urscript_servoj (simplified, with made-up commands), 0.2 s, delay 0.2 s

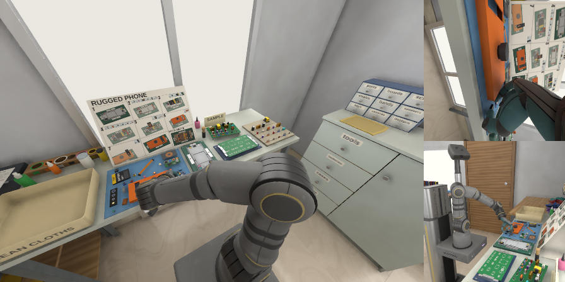R joints 91 14 134 133 -70 67 61, 382 71 855, 5 -63 -77, 100 8 0, 10, tips 14 23 91, 14 55 92, 5 37 62. Torso joints 368. Base. Camera 15 120 1352, 69 -35 -63, -46 -89 0
servoj([1.5834, 0.2414, 2.3329, 2.3232, -1.2246, 1.1779, 1.0683])
rq_move(223)
set_thumb([0.014, 0.023, 0.091])
set_index([0.014, 0.055, 0.092])
set_middle([0.005, 0.037, 0.062])
set_torso([0.368])
set_base([0.000, 0.000, 0.0000])

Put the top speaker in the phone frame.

servoj([1.5518, 0.4541, 2.2988, 2.3292, -1.2426, 1.2078, 1.0492])
rq_move(222)
set_index([0.014, 0.055, 0.091])
set_base([0.000, 0.000, 0.0002])
